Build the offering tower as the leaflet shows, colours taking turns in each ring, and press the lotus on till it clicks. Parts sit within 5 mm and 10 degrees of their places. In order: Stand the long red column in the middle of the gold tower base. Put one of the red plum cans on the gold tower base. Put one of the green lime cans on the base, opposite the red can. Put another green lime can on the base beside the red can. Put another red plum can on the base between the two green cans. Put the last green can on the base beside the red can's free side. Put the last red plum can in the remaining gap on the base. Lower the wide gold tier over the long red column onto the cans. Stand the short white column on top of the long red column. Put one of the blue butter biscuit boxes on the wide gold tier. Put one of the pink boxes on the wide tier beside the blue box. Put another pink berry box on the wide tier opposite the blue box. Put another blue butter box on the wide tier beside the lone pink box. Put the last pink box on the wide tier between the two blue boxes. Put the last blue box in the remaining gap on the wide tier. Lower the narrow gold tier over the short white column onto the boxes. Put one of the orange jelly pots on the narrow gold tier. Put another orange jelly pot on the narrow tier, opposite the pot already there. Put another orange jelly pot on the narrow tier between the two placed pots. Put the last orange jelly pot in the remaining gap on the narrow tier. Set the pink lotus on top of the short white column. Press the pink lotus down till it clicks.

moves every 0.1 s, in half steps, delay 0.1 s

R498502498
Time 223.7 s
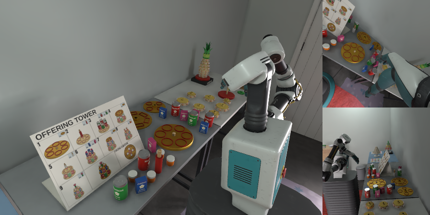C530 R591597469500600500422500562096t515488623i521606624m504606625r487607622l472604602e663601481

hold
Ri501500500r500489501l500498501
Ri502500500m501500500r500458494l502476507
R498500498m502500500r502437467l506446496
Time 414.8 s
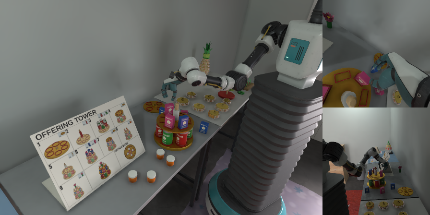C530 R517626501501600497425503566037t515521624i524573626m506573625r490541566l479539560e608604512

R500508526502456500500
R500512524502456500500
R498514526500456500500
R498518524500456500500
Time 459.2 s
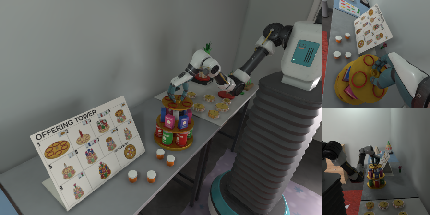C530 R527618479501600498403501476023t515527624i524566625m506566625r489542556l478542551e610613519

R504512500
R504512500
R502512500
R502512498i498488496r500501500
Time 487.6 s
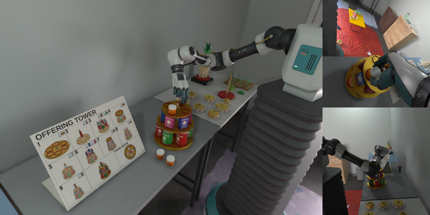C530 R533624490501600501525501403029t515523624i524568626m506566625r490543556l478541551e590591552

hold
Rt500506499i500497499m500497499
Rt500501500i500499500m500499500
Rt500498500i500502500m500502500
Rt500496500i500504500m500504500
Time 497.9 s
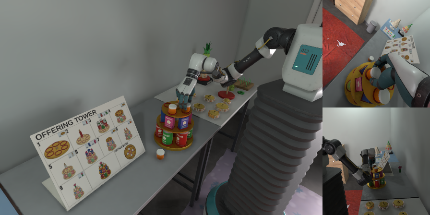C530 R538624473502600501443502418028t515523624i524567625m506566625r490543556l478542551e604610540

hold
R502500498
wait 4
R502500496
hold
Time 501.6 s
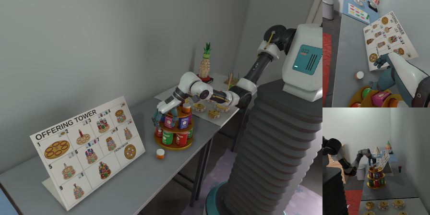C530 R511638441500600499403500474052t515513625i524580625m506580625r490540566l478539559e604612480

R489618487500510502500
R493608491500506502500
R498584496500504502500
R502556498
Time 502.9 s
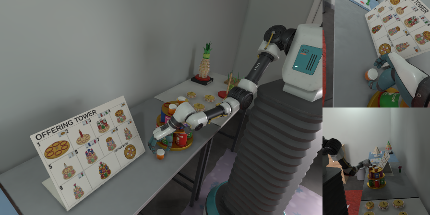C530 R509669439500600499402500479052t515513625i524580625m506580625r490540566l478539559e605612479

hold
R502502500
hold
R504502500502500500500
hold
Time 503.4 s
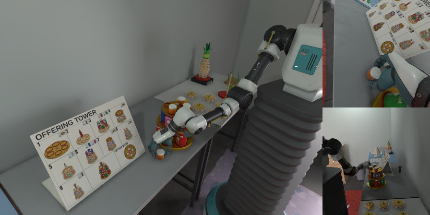C530 R509671439500600499402500479052t515513625i524580625m506580625r490540566l478539559e605612479

hold
hold
Rt500505500i500495500m500495500
hold
Rt500505500i500495500m500495500
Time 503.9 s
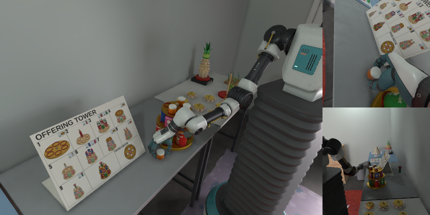C530 R509671439500600500402500479047t515515625i524578625m506577625r490540566l478539559e605612479

Rt500505500i500495500m500495500
Ri500495500m500495500
Rt500504500i500495500m500495500
Rt500505500i500495500m500495500
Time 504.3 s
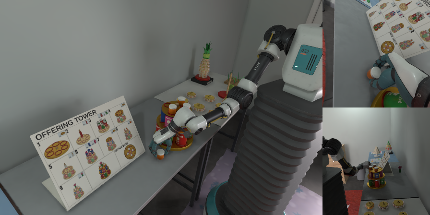C530 R509671439500600500402500479035t515521625i524571625m506571625r490540566l478539559e605612479

Rt500505500i500495500m500495500
Rt500501500i500499500m500499500
Rt500506499i499498500m500498499
Rt500510498i499496499m500497498r500500497l500501498
Rt501513497i499494498m500495498l501500497
R502492500r500500497l501501497
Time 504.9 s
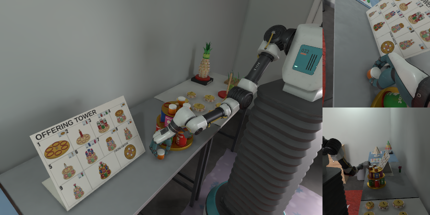C530 R509671439500600500402500479030t515523625i524568626m506568625r490540564l478539558e605612479

R502478500t501513497i499493498m500493498r500500497l501501498
R502450500r500500497l501501498
R504420500500498500500r500500497l500500498
R504394502
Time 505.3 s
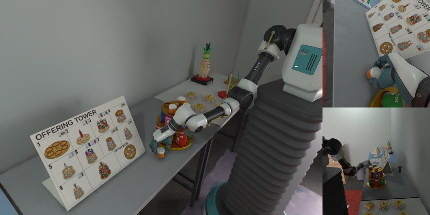C530 R509666439500600500402500479028t515524624i524568625m506568625r490540561l479540555e605613479

R504384504r500501497l500500498
R503382508500498500500
R503380512500496500500
R504382516r500501498l500501498
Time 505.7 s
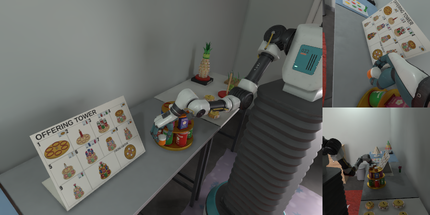C530 R510644440499600500402499478028t515524624i524568625m506568625r490541558l479540553e604612479

R506382521500494500500
R507384529500492500500
R508388541500488500500r499501499l500501500
R511400553500486498500
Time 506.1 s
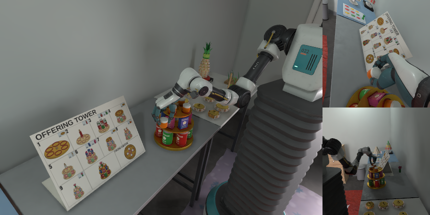C530 R510622445499600499404499474028t515524624i523568625m506568625r490542556l478541551e599609481

R514416568500484498500
R514442582500480498500
R515472596500476500500
R516500606502472500500
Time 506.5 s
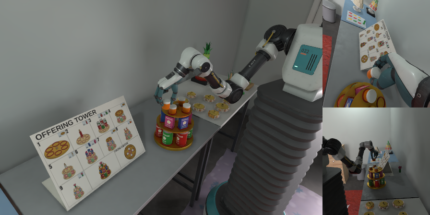C530 R512608456500600499406500465028t515524624i523568625m506568625r490543556l478542551e593608490

R519518612500472500500
R520532606500472500500
R519546594500476498500
R516554568500482498500
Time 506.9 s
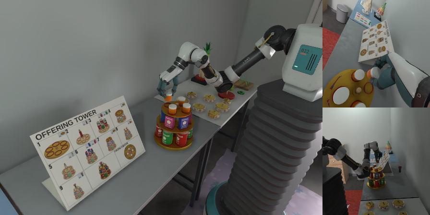C530 R515611478499600500415500447028t515524624i523568625m506568625r490543556l478542551e593606532

R511550537498490500500
R505536515498494500500
R502520504
hold
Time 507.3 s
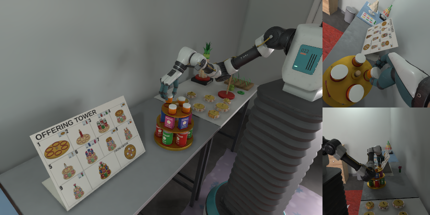C530 R516619485500600500419500441028t515524624i523568625m506568625r490543556l478542551e596603544

hold
hold
hold
R502504496502500498500
R501508494
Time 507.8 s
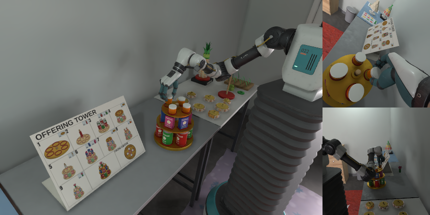C530 R516620486500600500419500441028t515524624i523568625m506568625r490543556l478542551e596603544

R501512494
R502512498500500498500
R502512500
R502512500
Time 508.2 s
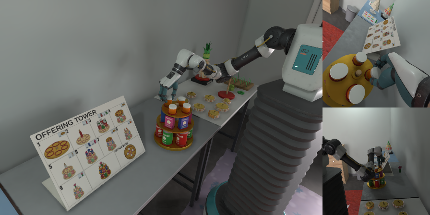C530 R516622485502600501419502441028t515524624i523568625m506568625r490543556l478542551e596604541

R502512498
R504512498
hold
hold
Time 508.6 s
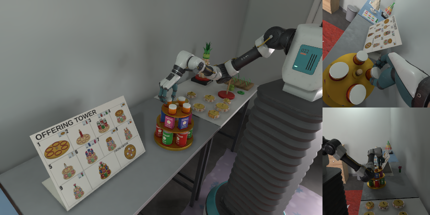C530 R516624485502600501419502441028t515524624i523568625m506568625r490543556l478542551e597605541

hold
R502502498t500509498i500495499m500495499
Rt500503500i500498500m500498500
Rt500499500i500501500m500501500
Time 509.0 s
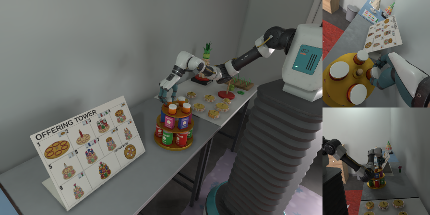C530 R516624485502600501419502441029t515523625i524568625m506568625r490543556l478542551e597605541

Rt500497500i500503500m500503500
Rt500496500i500505500m500505500
Rt500484500i500517500m500517500r500500503l501498503
Rt500483500i500517500m500518500r500499503l500499503
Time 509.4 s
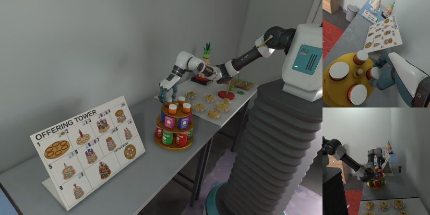C530 R516624485502600501419502441045t515516625i524576626m506576626r490542556l478541552e597605541

Rt500488500r500498507l500499504
Rr500499503
Rr500500502
R502500500i500501500r500500502l501498503
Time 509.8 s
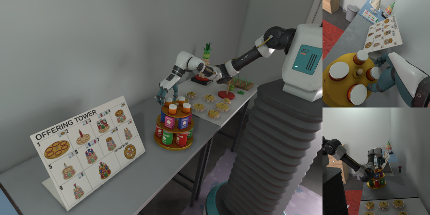C530 R516624485502600501419502441069t515504625i524588625m506589625r490541562l478540556e597605541

R493494505502498502500l501498503
R483488514504496502500r500500502l501499503
R459490534507488507500r500500502
R439498554511482511500r500500502
R425510573515476515500
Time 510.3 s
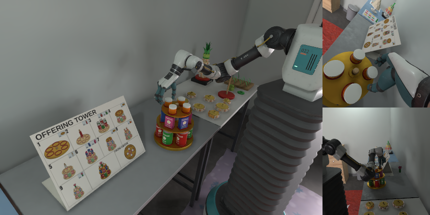C530 R511623489500600504422502437069t515504625i524589625m506589625r490541565l479539559e593601543

R424518585514472517500
R431524594516470518500
R438526603514470519500
R450528608514472521500
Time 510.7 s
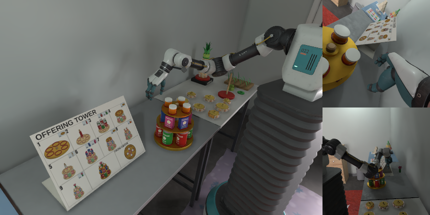C530 R496626506488599512435502424069t515504625i524589625m506589625r490541566l479539559e589594548

R461530613514472521500
R475532614514470521500
R485534617512470523500
R494536622510470523500
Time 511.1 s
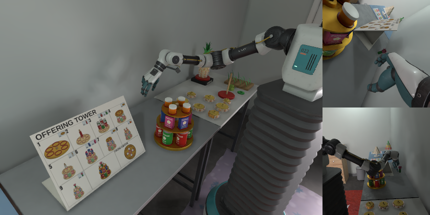C530 R488632527472595517450501413069t515504625i524589625m506589625r490541566l479539559e590585558

R503536621508472523500
R511536614508476521500
R517536598506480517500
R516536566505486511500
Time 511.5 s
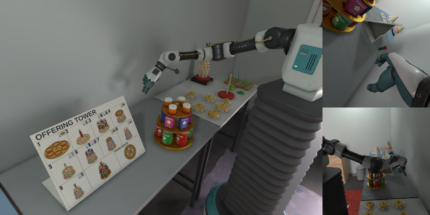C530 R487639549457589515465499406069t515504625i524589625m506589625r490541566l479539559e593577566

R511532535501490506500
R507522509
hold
R504500498502500500500
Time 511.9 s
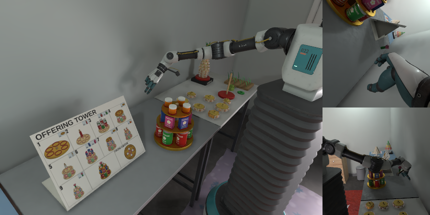C530 R489644556452587514471499404069t515504625i524589625m506589625r490541566l479539559e592578565

hold
hold
hold
hold
hold
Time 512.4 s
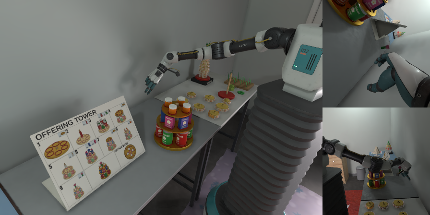C530 R489644556452587514471500404069t515504625i524589625m506589625r490541566l479539559e593578565

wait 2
B503500502
B511499506
B522497512
B533496518
B541495523
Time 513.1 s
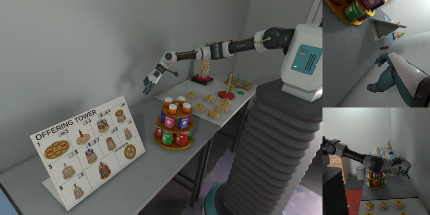C530 R482643550452587513473500404069t515504625i524589625m506589625r490541566l479539559e583578559

B546496525
B545495525
B540495522
B532495518
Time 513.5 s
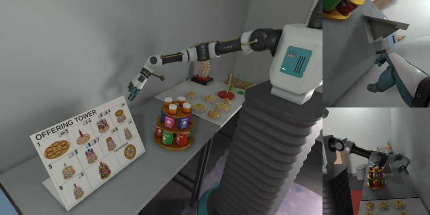C530 R463644530452587510479500402069t515504625i524589625m506589625r490541566l479539559e567576549

B522497513
R510494501 B511498507
R514492503 B507498505
B513496509
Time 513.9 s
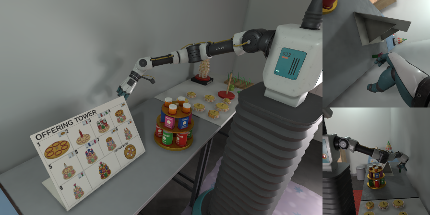C530 R451644516451587508483500401069t515504625i524589625m506589625r490541566l479539559e555576540

R508496503 B524493516
B535491522
R499502492 B542490526
B545489528
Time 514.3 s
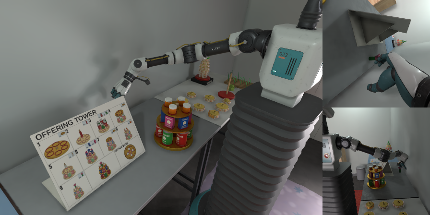C530 R442644506451587506487499401069t515504625i524589625m506589625r490541566l479539559e544576533

R524482500 B542490527
R529478507 B536492524
R525480512 B527494518
R519484516 B516496511
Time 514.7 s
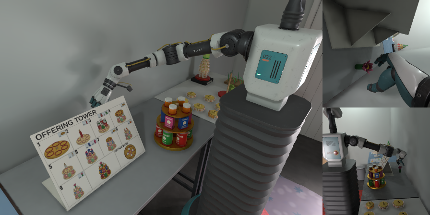C530 R422645480452587502495499400069t515504625i524589625m506589625r490541566l479539559e523572520

R512484519
R512484519
R512484517
hold
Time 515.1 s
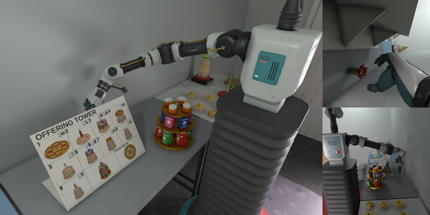C530 R419644475451587501497500400069t515504625i524589625m506589625r490541566l479539559e518570517

R507490507502502504500
hold
hold
hold
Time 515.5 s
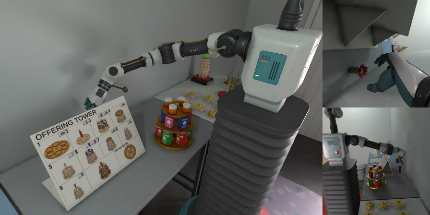C530 R419644475451587501497500400069t515504625i524589625m506589625r490541566l479539559e518571517

hold
R511490507
hold
R511492507
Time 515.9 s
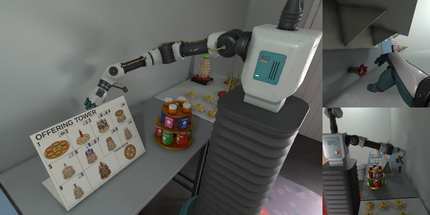C530 R419644475451587501497500400069t515504625i524589625m506589625r490541566l479539559e518571517

R510514505
R510540501502500504500
R513558495
R513556495
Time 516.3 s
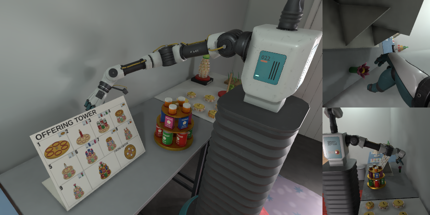C530 R419649475450587501497500400069t515504625i524589625m506589625r490541566l479539559e519579512

R512548499
R514540503
R514522505
R514504505
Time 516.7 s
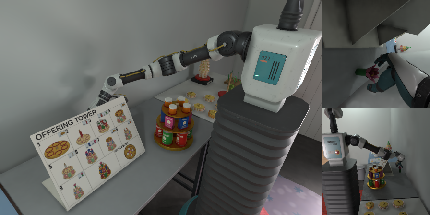C530 R419660474450587501498500400069t515504625i524589625m506589625r490541566l479539559e520586506

hold
hold
hold
hold
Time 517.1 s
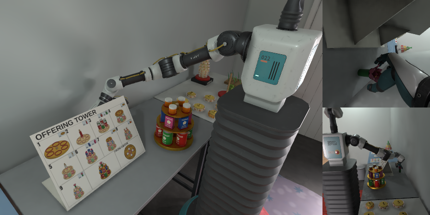C530 R420661474450587501498500400069t515504625i524589625m506589625r490541566l479539559e520586506

hold
R509488509
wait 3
Rt500502500i500495500m500495500
hold
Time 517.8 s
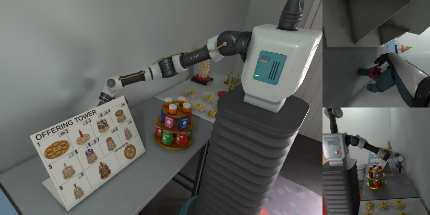C530 R419661474450587501498500400068t515504625i524588625m506588625r490541566l479539559e519586506

Rt500502500i500495500m500495500
Rt500502500i500495500m500495500
Rt500502500i500495500m500495500
Rt500503500i500495500m500495500
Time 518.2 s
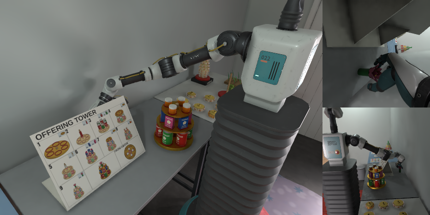C530 R419661474450587501498500400059t515507625i524581625m506581626r490541566l479539559e519586506

Ri500495500m500495500
Rt500503500i500495500m500495500
Rt500503500i500495500m500495500
Rt500504500i500495500m500495500
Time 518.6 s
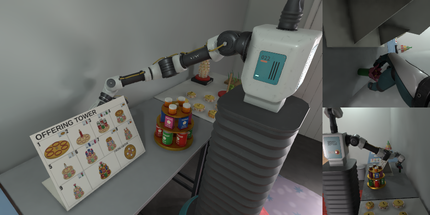C530 R419661474450587501498500400049t515510625i524574625m506574626r490541566l479539559e519586506

Ri500495500m500495500
Rt500504500i500495500m500495500
Rt500505500i500495500m500495500
Rt500506500i500495500m500494500
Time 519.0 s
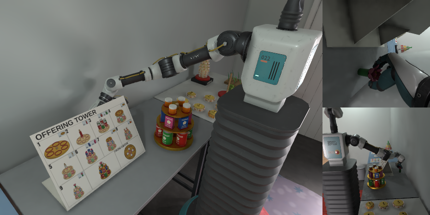C530 R419661474450587501498500400038t515515625i524568625m506568626r490541566l479539559e519586506

Rt500501500i500495500m500497500
Rt500506499i499498499m500498499
Rt500511498i499497499m500497498r500500498l500501498
Rt501515498i499496499m500495498r500500497l501500497
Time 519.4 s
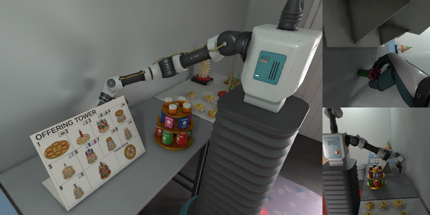C530 R419661474450587501498500400035t515516624i524567625m506567626r490541565l479539559e519586506

Rt501512498i499494498r500500497l501500497
R511482507t501512498i499492498m500492497r500500497l501501497
R511474507r500500497l501501498
R509458509m500493498l500500498
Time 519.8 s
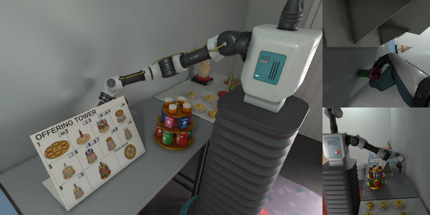C530 R419659474450587501498500400032t515518624i524566625m506565625r490541561l479540555e519585507

R509448507t500513498m500494498r500501497l500500498
R509440509
R509442509i499494499r500501497l500501498
R509458509
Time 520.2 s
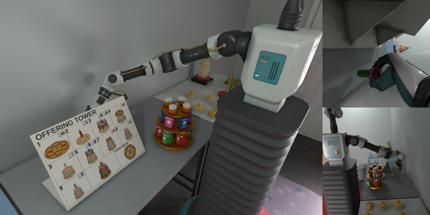C530 R419651474450587501498500400032t515518624i524566625m506565625r490542558l479540553e519579512

hold
Rr500501499l500501499
hold
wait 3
R512490505
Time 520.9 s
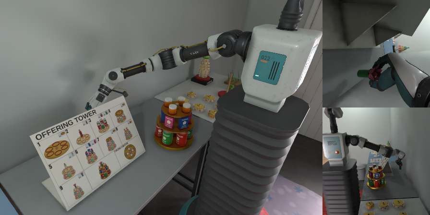C530 R419649474450587501497500400032t515518624i524566625m506565625r490542556l478542551e519577513

hold
hold
hold
B497501499
B487503494
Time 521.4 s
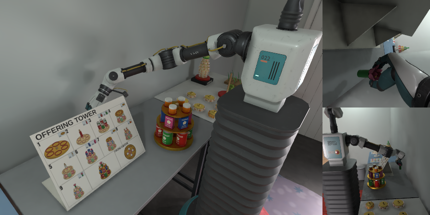C530 R419649474450587501498500400032t515518624i524565625m506565625r490542556l478542551e520577514

B472506488
B457509481
B446512477
R516482520 B442514475
